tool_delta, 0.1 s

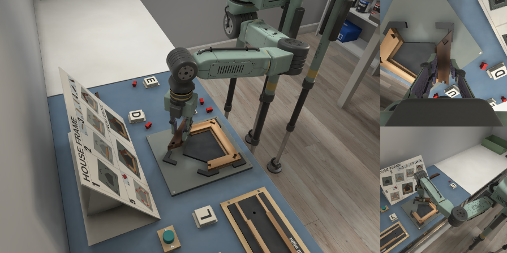R -6 671 631, -1 100 1, -93 -1 36, 27. Base. Camera 755, 3 72 70, 100 -4 0

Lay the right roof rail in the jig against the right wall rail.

R502498513501501501473 B500500500
